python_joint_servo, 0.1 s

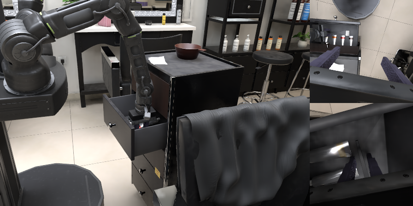R joints -14 65 -19 102 18 17 -110, 467 -110 612, -2 14 -99, -99 -16 0, 29. L joints -25 5 -6 103 -19 79 23, 433 162 1073, 0 0 -100, 0 100 0, 110. Torso joints 524. Camera 195 -1047 1236, 31 85 -42, 95 -32 4
right.servo_j([-0.249, 1.141, -0.330, 1.783, 0.311, 0.297, -1.922])
right.gripper.move(0.029)
left.servo_j([-0.430, 0.085, -0.110, 1.798, -0.328, 1.384, 0.401])
left.gripper.move(0.110)
torso.move(0.524)

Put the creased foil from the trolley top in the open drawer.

right.servo_j([-0.267, 1.108, -0.338, 1.804, 0.306, 0.312, -1.913])
left.servo_j([-0.430, 0.084, -0.110, 1.799, -0.328, 1.383, 0.402])
